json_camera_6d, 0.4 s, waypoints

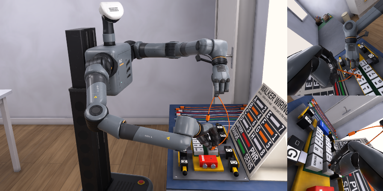R 282 210 1144, 50 80 33, 41 -56 72, 0, tips 17 42 123, 24 55 125, 6 53 124, -13 50 121. L 317 4 1155, 5 96 29, 6 -29 95, 0, tips 17 -40 108, 24 -50 109, 6 -45 64, -14 -42 56. Base. Camera 623, -5 -95 -30
{"right": {"position": [0.282, 0.210, 1.144], "rotation": [-0.759, 0.222, 0.612, 0.413, -0.562, 0.717], "gripper": 0.000, "thumb": [0.017, 0.042, 0.123], "index": [0.024, 0.055, 0.125], "middle": [0.006, 0.053, 0.124], "ring": [-0.013, 0.050, 0.121]}, "left": {"position": [0.317, 0.004, 1.155], "rotation": [-0.997, 0.031, 0.070, 0.058, -0.293, 0.954], "gripper": 0.000, "thumb": [0.017, -0.040, 0.108], "index": [0.024, -0.050, 0.109], "middle": [0.006, -0.045, 0.064], "ring": [-0.014, -0.042, 0.056]}, "base": [0.000, 0.000, 0.000]}

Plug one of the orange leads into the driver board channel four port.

{"right": {"position": [0.282, 0.218, 1.145], "rotation": [-0.760, 0.221, 0.611, 0.414, -0.561, 0.717], "gripper": 0.000, "thumb": [0.018, 0.047, 0.121], "index": [0.023, 0.049, 0.123], "middle": [0.006, 0.051, 0.124], "ring": [-0.012, 0.047, 0.121]}, "left": {"position": [0.317, 0.005, 1.155], "rotation": [-0.997, 0.030, 0.070, 0.058, -0.293, 0.954], "gripper": 0.000, "thumb": [0.019, -0.050, 0.101], "index": [0.023, -0.040, 0.102], "middle": [0.006, -0.045, 0.064], "ring": [-0.013, -0.042, 0.057]}, "base": [0.000, 0.000, 0.000]}
